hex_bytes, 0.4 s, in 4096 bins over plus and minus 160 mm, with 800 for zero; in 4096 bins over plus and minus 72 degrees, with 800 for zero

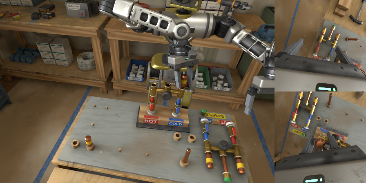R 197 477 574, 15 93 -34, -91 0 -41, 46. L 449 474 421, 0 93 -36, -100 0 2, 110. Base. Camera 739, 0 67 74, 100 0 0

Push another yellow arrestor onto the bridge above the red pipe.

855816633800800800957800800800800800800000800800800
